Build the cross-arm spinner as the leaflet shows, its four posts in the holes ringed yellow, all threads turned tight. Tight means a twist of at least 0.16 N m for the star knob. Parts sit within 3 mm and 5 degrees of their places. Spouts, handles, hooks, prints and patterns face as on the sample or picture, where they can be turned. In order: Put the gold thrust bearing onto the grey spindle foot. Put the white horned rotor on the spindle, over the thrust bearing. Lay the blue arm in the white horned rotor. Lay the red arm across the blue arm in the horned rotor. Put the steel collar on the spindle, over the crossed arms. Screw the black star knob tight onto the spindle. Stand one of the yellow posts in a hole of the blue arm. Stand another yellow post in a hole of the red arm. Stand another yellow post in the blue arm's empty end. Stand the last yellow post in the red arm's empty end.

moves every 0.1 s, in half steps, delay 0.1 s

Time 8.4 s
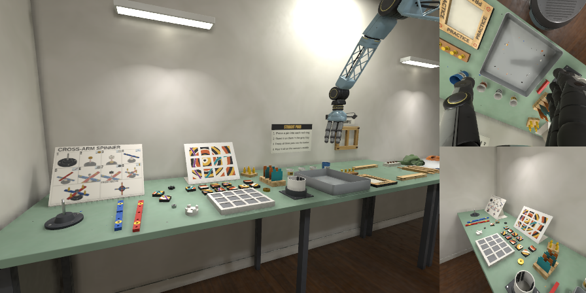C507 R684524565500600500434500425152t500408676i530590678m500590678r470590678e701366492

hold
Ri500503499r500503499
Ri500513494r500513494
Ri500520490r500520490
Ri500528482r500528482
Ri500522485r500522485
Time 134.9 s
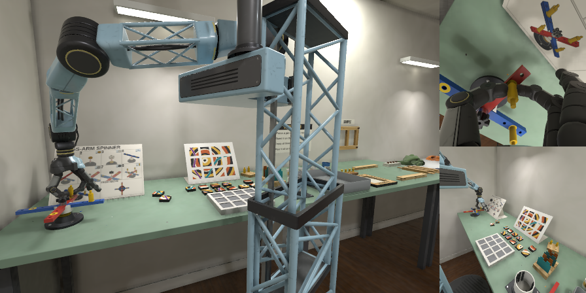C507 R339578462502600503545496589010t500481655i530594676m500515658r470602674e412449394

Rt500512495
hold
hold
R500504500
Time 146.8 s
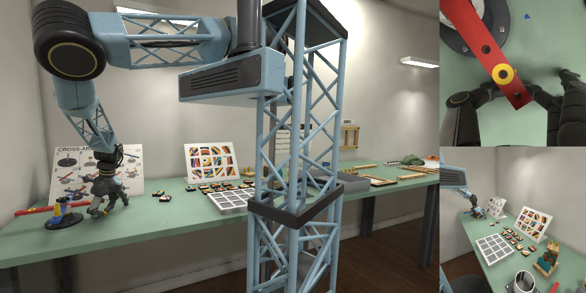C507 R381594453481598509516494599012t500480658i530598675m500515660r470608669e426458360

R531506496i500499500
R522506497t500502499i500504498m500496498
R512506497i500508496m500497498r500497502
Rt500501500i500511494m500498499r500501500
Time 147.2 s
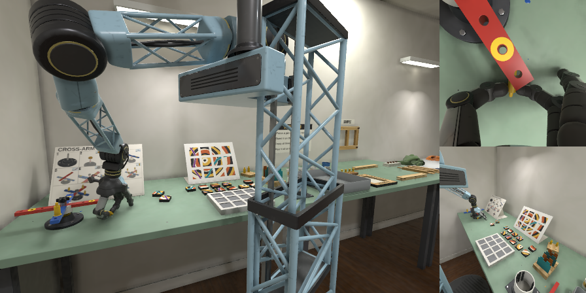C507 R386594452481598510515493599012t500480658i530598675m500515660r470608669e428458357

Ri500511493r500504498
Ri500510494r500504497
R500500500500500500500m500497498
Rt500502499r500501499
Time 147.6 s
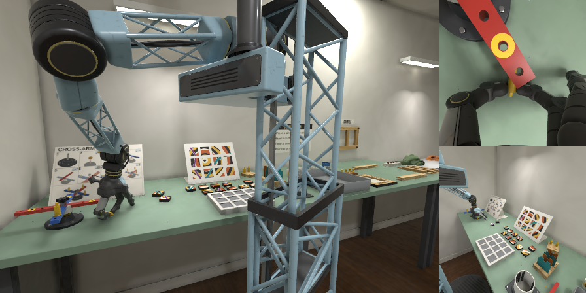C507 R386595452481598509516494599013t500479658i530611667m500516660r470613666e428458357

R500498500
hold
Rt500501499m500498499
R500502500497502500500t500501500m500499500
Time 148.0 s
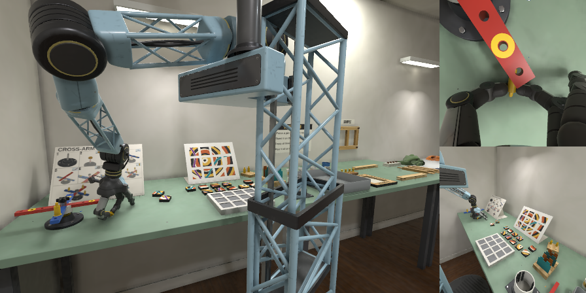C507 R386595452481598510515493599013t500479658i530613666m500516660r470613666e428458357

R500504500496504502500t500499500m500501500
R499504502496504499500
R497502500496502495500t500499500
R496502499495504486500t500498500m500501500
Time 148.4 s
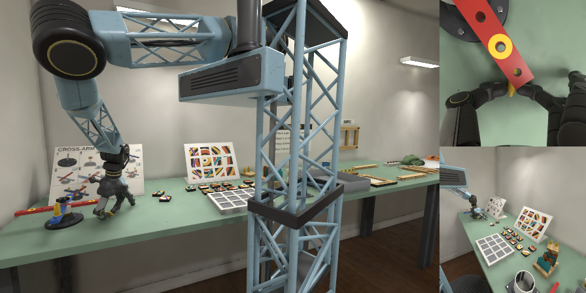C507 R386595452482598508518495598015t500478658i530613666m500517660r470615665e427458358

R492502501494506478500t500497500m500503500
R489502501494508472500t500494500i500503498m500508500r500501500e478490538
R488502503493508469500t500496500i500507495m500506500r500505496e479506544
R488502503492508468500t500497500i500508493r500508494e481512544
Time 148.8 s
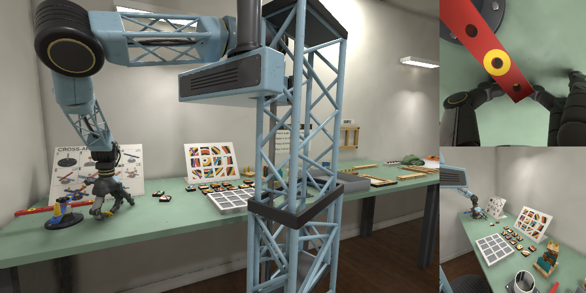C507 R385596452498600505521495598023t500475658i530615665m500521660r470616664e423455364

R488502503492508468500t500498500i500507494e482520547
R489502504494506472500t500498500r500508493
R495502504495504481500i500503497r500504496
R499500502496502489500i500505496
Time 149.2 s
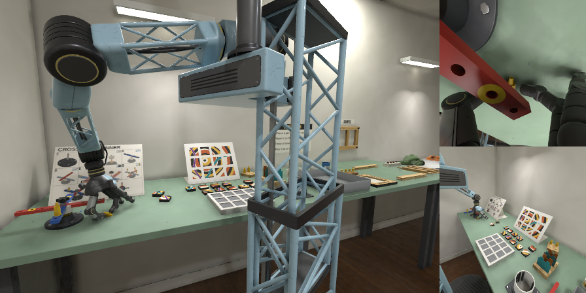C507 R383596453518598500525495597027t500474657i530620661m500524660r470623659e420458373

Ri500503497r500502498
Rt500499501i500504497r500503497
Ri500505495r500503497
Rr500505496
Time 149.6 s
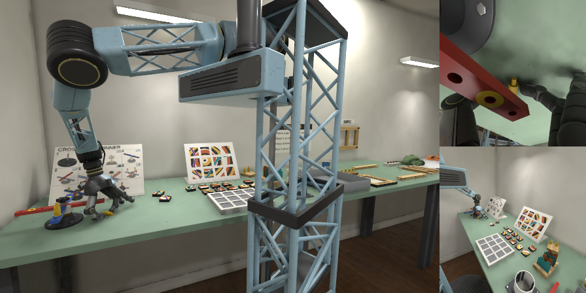C507 R383595453521598499526496597027t500473657i530621660m500524660r470621660e419460375

Ri500503497r500503497
Rt500500501i500501499m500499500r500504496
R502502501500502500500t500504501m500495500
R502502504500506500500t500505501r500504496
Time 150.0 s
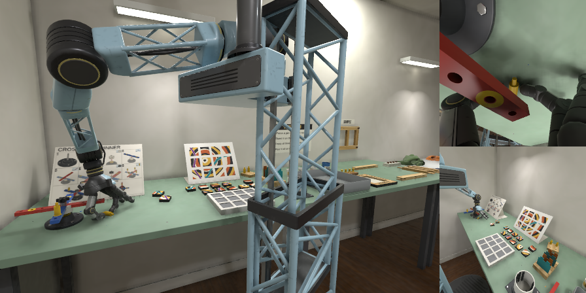C507 R383595453521598498526496597027t500473657i530625656m500523660r470620661e419459375

R502502504500506500500m500495500
Rt500504501m500495500
Rt500503500m500495500
Rt500503500m500495500
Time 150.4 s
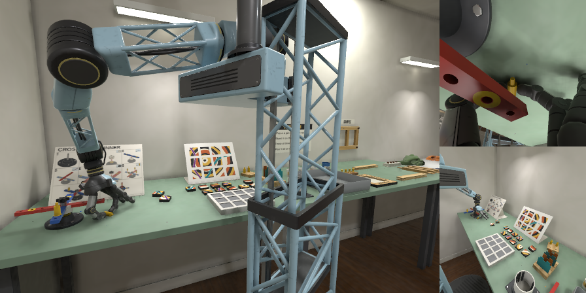C507 R383595453521598497529496596016t500478658i530625656m500517660r470620661e419459376

Rt500500499i500499501m500497498
Rt500505497i500495505m500488493r500502498
Rt500511493i500493506m500480487r500498501
Rt500513493i500493506m500478486r500495504
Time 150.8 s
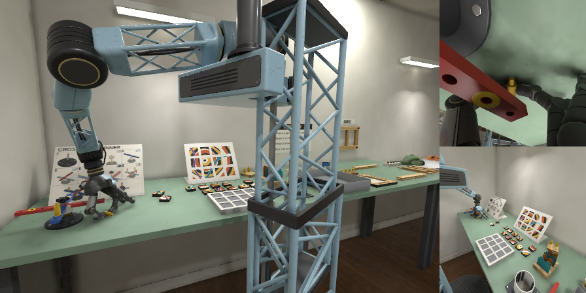C507 R383596453521598498529496596012t500479657i530623658m500514659r470619662e419459376

R502500501t500515492i500492506m500478487r500494504
R508484499t500515493i500492506m500479488r500496503
R516464495500498503500r500498502e503472480
R522448492502492517500t500514493i500492506m500480489r500499500e510448457
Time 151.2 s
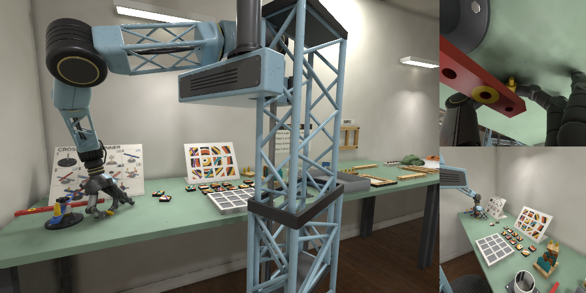C507 R384594453521598498528496596010t500480657i530615665m500513659r470608670e419459375

R527446491507484530500t500510495i500492505m500484492r500499501e519428436
R527446491508480539500t500507496i500492505m500489495r500496502e523424434
R522452494507478540500i500492505r500494503e521442450
R513456500505480539500t500509495i500492505m500486493r500497502e520460457
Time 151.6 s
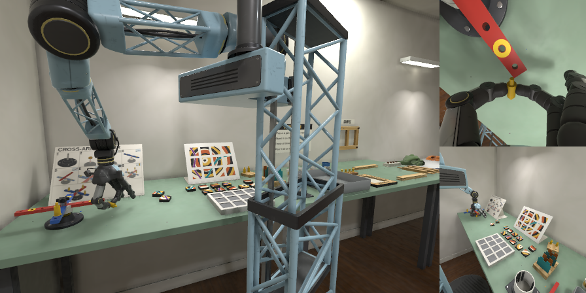C507 R389583451499600503518497598011t500479657i530606670m500514660r470606671e422446364

R510464500505480539500t500511494i500492504m500484491r500496502e520488465
R507464501503478542500t500512494i500495502m500482490r500496502e521510463
R504464501501478544500t500513493i500497501m500480488r500498501e518530473
R502464504497476546500t500515492i500496501m500478487r500498501e513550483
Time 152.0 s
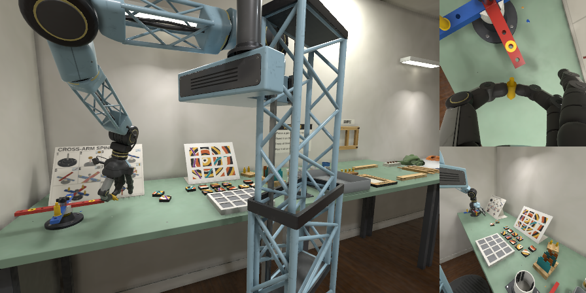C507 R390575451470595503504498600011t500480657i530598675m500514659r470600674e426441356

R496460505495474552500t500516491m500477486r500498501
R489460504493472558500r500498501
R482470504490472555500
R478478503488474549500
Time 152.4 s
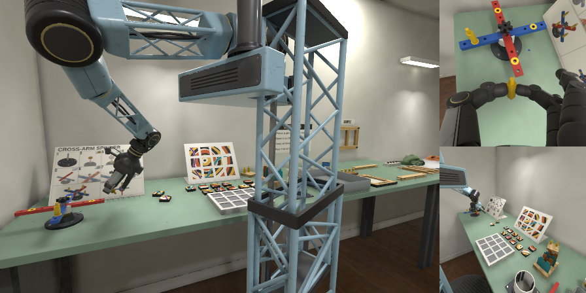C507 R388566452438579493486498599010t500480657i530594676m500514659r470599675e428452356

R474490500487478543500e453514597
R473498502486480537500e441484619
R470502502487482533500e447486624
R470504502487482530500e462504607
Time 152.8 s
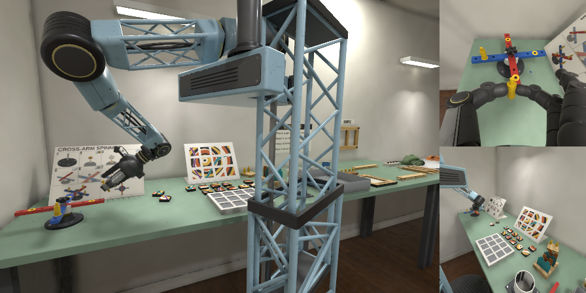C507 R383564452421558478471498596010t500480657i530594676m500514659r470599675e420456373

R461508498483480535500e472528612
R448518498478474541500e480558624
R447524500479476540500e487556619
R456524499482482529500e492538602
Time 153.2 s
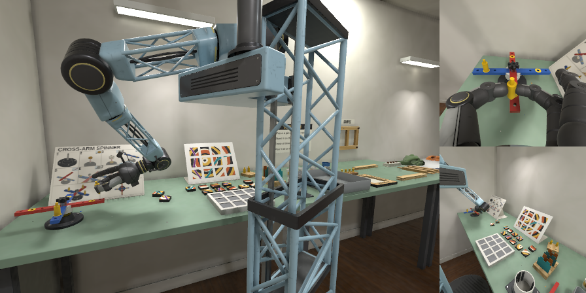C507 R373566451414533460458499591010t500480657i530594676m500514659r470599675e413461395

R471516495489490517500e495514569
hold
hold
Rt500512494i500499501m500482491r500498500
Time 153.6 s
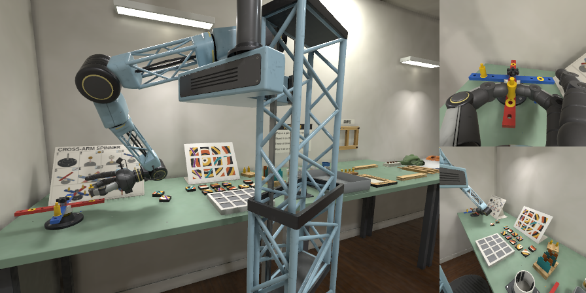C507 R368568451414521454452499588010t500480657i530594676m500514659r470599675e412465409

R500500500498500499500t500509496i500497502m500487494r500497501
R500504500t500507496i500498501m500489495r500497501
R500508500500500497500i500499500r500496501e496490515
R503512500t500508496i500501499r500498501e496488522
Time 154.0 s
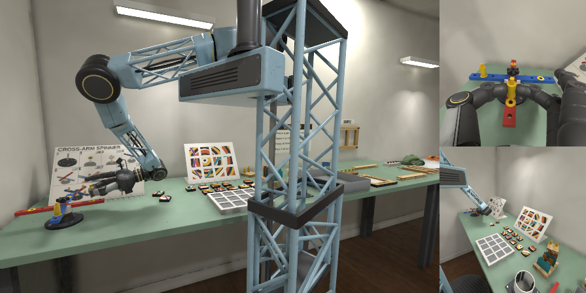C507 R368569451414521454452500588011t500480658i530592677m500514660r470596676e412465409

R502512501i500502499m500487494e496490525
R502512501m500489495e497494523
R500508500e497492520
R498504499e497488520
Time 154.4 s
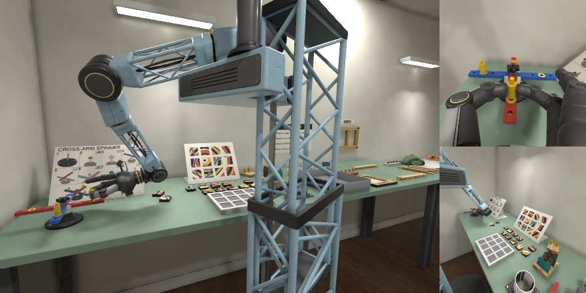C507 R369571451414522454453501588011t500480658i530593676m500514660r470594677e412464414

R498504499i500501500e497488520
R497504500e496484525
R498504499e497488523
R498502499e497486523
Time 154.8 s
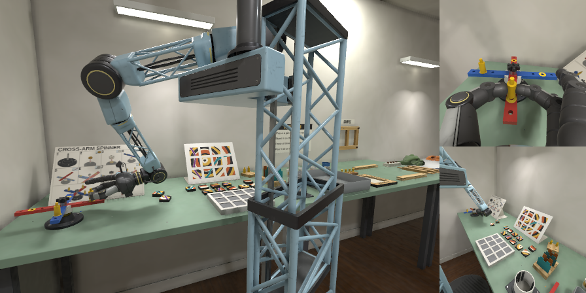C507 R368572450414522454453501588011t500480658i530595676m500514660r470594677e411461419

R500504500e498490522
R500506500e499490524
R500506500e499490524
R502508501e499490527
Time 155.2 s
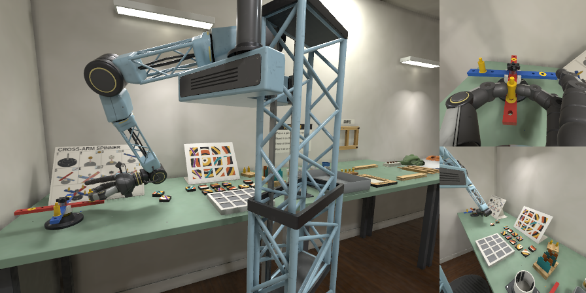C507 R368573450414522454453501588011t500480658i530595676m500514660r470594677e411459424

R502508501e500494523
Rt500510495m500486493e501498518
R500504500t500511494m500484491r500501499
Rt500513493m500481490
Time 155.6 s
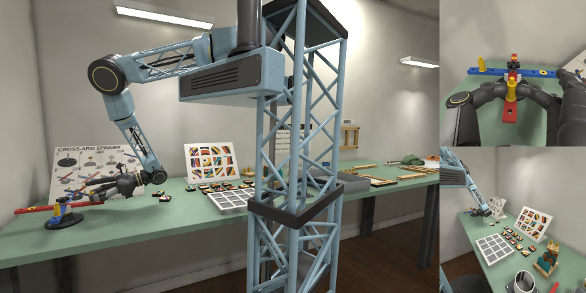C507 R368574450414522454453501588011t500480658i530595676m500514660r470594677e411458429

Rt500514492m500479488
Rt500516491m500476486
R500506500e501502506
R500510500e501498518
R500512500e502496524
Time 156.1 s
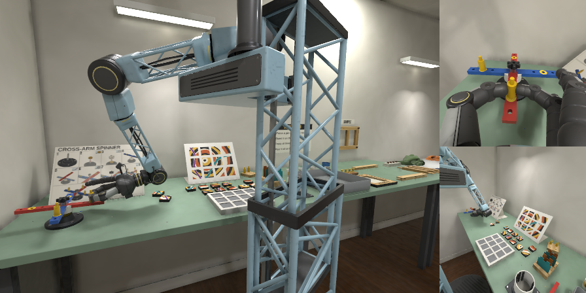C507 R368574450414522454453501588010t500480658i530595676m500514660r470595676e411458429

R500512500e502498527
R500514500e502496527
R500514500e503502525
R500512500e503500520
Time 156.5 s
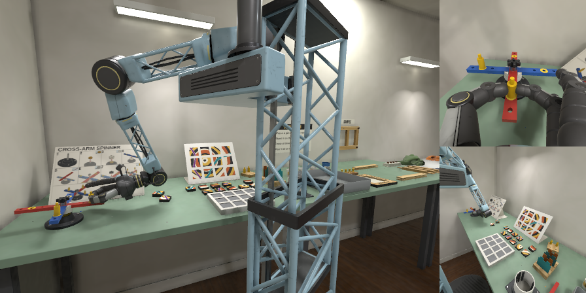C507 R368576450414522454453501588010t500480657i530595676m500514660r470595676e411457435

hold
hold
Rt500515492m500476485
hold
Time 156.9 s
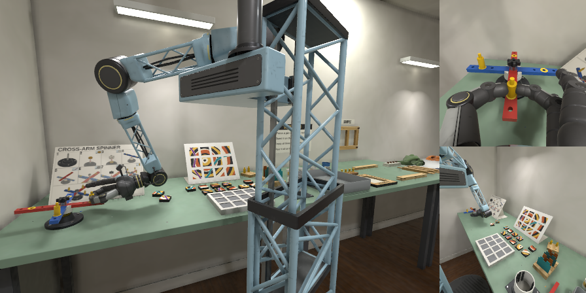C507 R368576450414522454453500588010t500480657i530595676m500514660r470595676e411456437

R498506499
R498500499e500488513
R498494499e502484524
R499492502e502480527
R500490500e502480524
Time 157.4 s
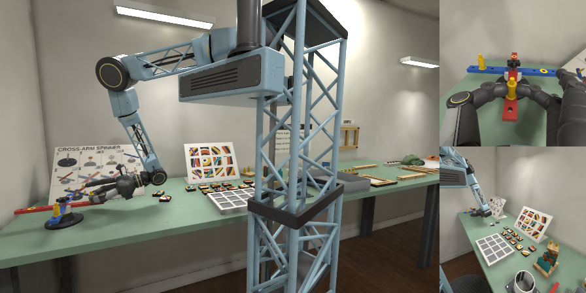C507 R368575450414522454453501588010t500480658i530595676m500514660r470595676e411454440

R500490500t500512494i500498501m500481489r500498501e502478524
R500492500t500508496i500496502m500486493r500496502e503486520
Rt500507496i500498501m500488494r500497501
R502498501t500507496r500499500
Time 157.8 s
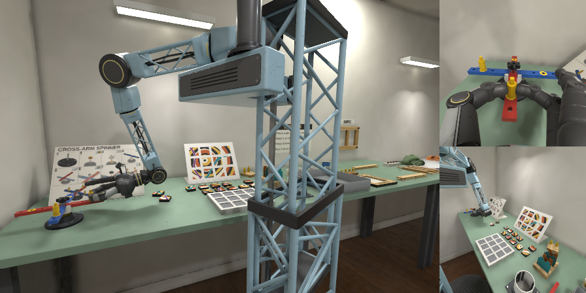C507 R368574450414522454453501588011t500480658i530592677m500514660r470593677e411450444

Rt500509495i500502499m500485492r500501499
Rt500507496m500488494
R499500502t500504498i500501500m500494497r500501500
R500504500t500499500i500499501m500499500r500499501e502498514
R500506500m500501500e505494529
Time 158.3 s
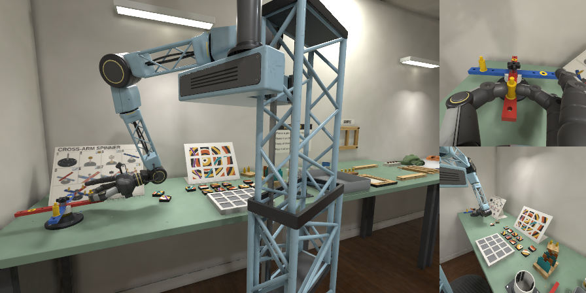C507 R368574450414522454453501588011t500479658i530594677m500514660r470593676e412450445

R500506500t500499500e507496533
R500502500i500499500m500501500e504494518
Rt500499500i500502499m500502500r500502499e501498506
Rt500495500i500506497m500506500r500506497
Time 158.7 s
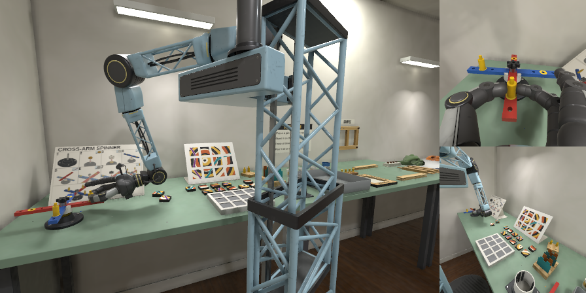C507 R368575451414522454453501588015t500478658i530592678m500516661r470592677e413449450

Rt500491500i500517491m500511499r500517491
Rt500491500i500517491m500510499r500520489
Rt500496499i500516490m500506499r500517490
Rt500500499i500515489m500502500r500514490
